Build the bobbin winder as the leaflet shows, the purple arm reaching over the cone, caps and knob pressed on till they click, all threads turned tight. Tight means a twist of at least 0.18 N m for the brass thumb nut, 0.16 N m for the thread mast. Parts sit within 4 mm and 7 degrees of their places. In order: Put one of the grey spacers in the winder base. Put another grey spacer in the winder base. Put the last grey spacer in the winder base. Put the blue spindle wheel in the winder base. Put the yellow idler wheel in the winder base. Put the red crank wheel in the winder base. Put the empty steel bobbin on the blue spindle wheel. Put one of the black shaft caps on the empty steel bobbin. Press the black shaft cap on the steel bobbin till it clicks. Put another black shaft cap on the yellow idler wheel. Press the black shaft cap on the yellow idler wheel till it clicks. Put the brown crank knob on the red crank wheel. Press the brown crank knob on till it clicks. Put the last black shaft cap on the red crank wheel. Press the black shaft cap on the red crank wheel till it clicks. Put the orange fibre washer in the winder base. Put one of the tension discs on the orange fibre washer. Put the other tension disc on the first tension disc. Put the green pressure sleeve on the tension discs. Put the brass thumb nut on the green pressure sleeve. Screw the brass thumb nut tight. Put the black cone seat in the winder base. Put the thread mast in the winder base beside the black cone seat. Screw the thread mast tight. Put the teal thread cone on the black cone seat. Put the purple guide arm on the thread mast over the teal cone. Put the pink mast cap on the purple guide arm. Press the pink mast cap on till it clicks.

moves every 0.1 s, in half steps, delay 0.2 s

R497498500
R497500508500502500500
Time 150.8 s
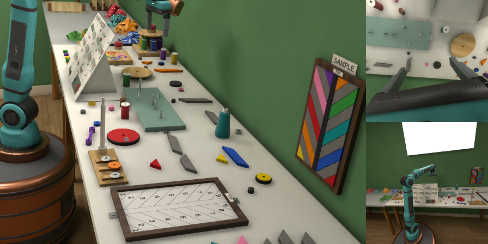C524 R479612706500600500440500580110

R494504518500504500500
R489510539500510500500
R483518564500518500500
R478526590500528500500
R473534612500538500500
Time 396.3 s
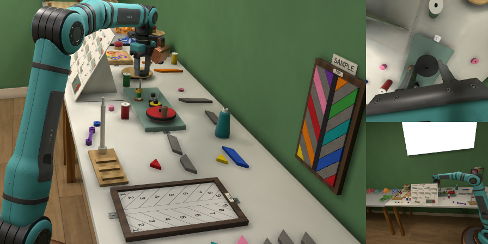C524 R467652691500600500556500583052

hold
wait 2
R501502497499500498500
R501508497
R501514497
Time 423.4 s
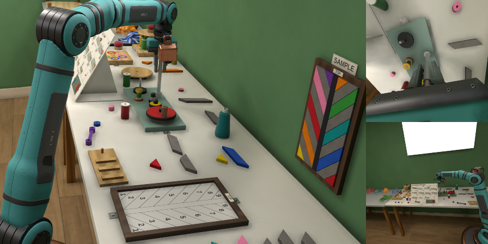C524 R486644680500600499594500535023

R498498496503354500500
R500498497500354500500
R499498498500354500500
R499496498500356500500
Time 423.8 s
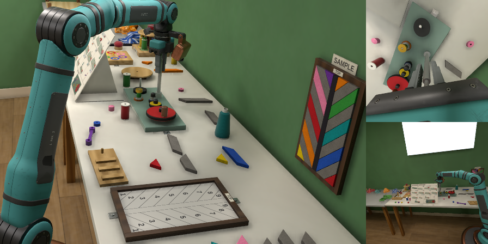C524 R486644680499600500539501592023

R500496498502356500500
R500496496502356500500
R499496496502354501500
R499498497500354500500
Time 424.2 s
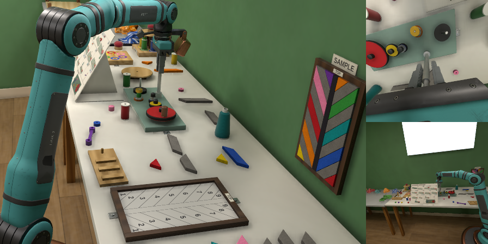C524 R486644680500600499460501592023

R500498497500354500500
R500498497501354502500
R501496497501354502500
R500496498500354502500
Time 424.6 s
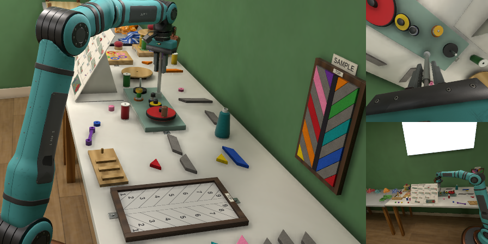C524 R486644680500600499406500533023

R500496498500356500500
R498498498500356500500
R499496497500356500500
R499496497502354501500
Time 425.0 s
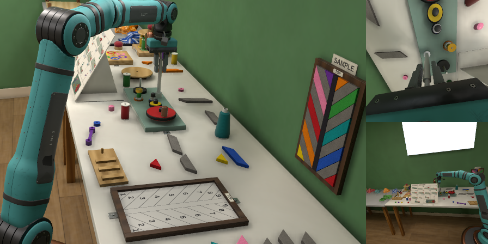C524 R486644680500600499411500454023

R500496497501354501500
R501498497501354502500
R499498498500354500500
R500498498500354500500
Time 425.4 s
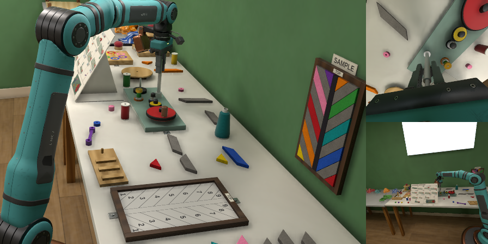C524 R486644680500600500472500404023

R500496498500354500500
R499496496500362500500
R499496497500400500500
R500496497500444500477
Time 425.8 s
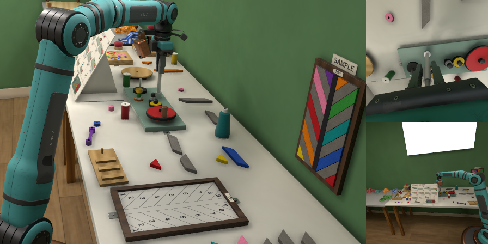C524 R486644680500600500551500414023

hold
hold
hold
R499498498500508500500
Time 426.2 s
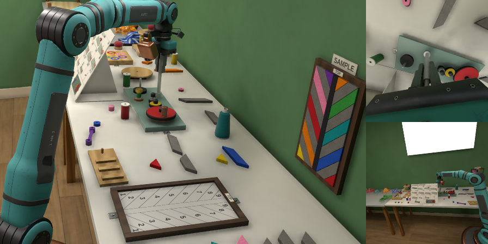C524 R486644680500600500577500436013

R499498498500546500500
R499498498500590500500
R499498499500626500500
R500498497500642500500
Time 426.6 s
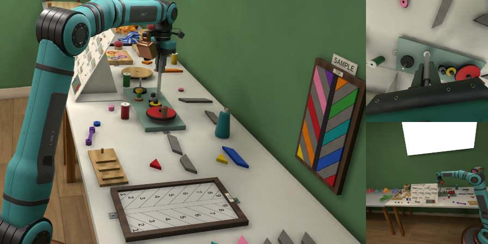C524 R486644680500600500570500428013

R499498497500646500500
R499498497500648500500
R498498498500646500500
R500498498500646500500
